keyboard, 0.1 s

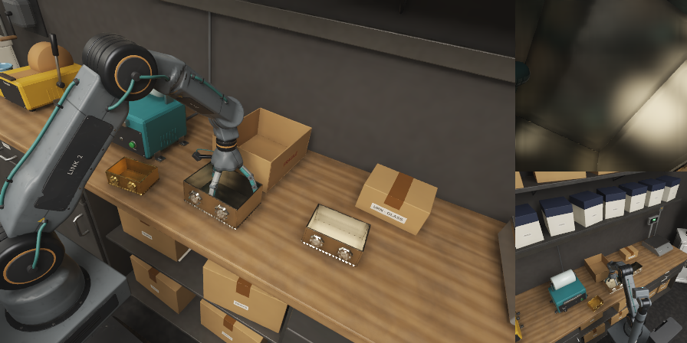R -33 632 710, 6 99 -10, 54 5 84, 142, tips 0 -73 146, 81 37 141, -82 36 141. Camera 1557, 6 61 79, 100 -10 0

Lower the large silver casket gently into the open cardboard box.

> r4 thumb 0 -2 -2 index 0 1 -1 middle 0 1 -1
